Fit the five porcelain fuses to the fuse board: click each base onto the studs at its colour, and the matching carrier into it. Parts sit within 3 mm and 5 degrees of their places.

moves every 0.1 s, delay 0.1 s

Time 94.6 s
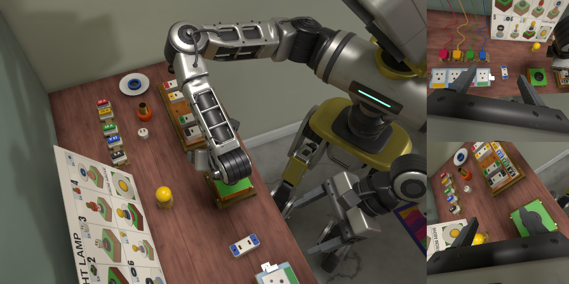C556 R495702368475579556596525508084e483639402 L542669309436576489483500599083e635655280

R510493447473526503500e500515493
R510489446474529500500e501514492
R509486446474533497500e501518492
R507483447475536494500e501520493
R504479450477538491500e501520494
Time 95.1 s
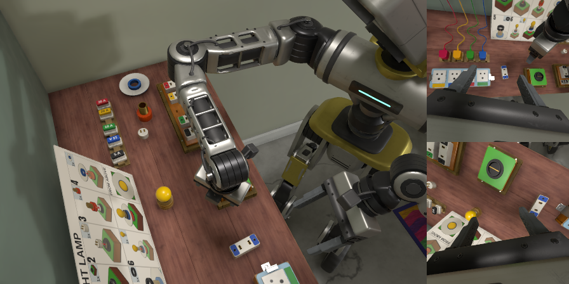C556 R501698340493598521584517448084e484647397 L542669309436576489483500599083e635655280

R500477454479539488500e503519494
R496476458481540485500e502518495
R491475462484541481500e503521495
R486476467487540479500e503520497
R482479472489538477500e503519498
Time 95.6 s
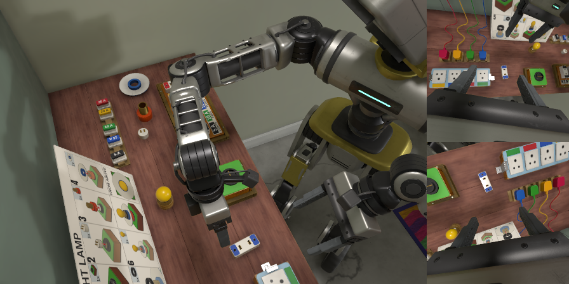C556 R501685315518596480524476406084e485657394 L542669309436576489483500599083e635655280

R479482477491537476500e503519499
R476485482493535475500e503518500
R475489487495532476500e503517500
R475492490497528477500e504516500
R476495493498525478500e503513500
